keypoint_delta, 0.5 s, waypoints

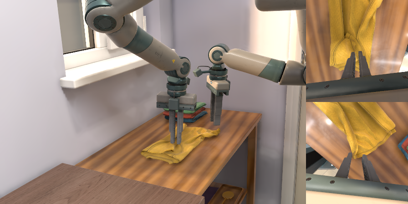R 218 443 1273, -6 100 3, -13 -4 99, 33. L 56 457 1127, -5 100 1, 95 5 -30, 11. Base. Camera 1285, -1 27 96, 100 5 0

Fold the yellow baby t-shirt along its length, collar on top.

R497539500507499492520503493 L487529503511499496512502497 B500500500
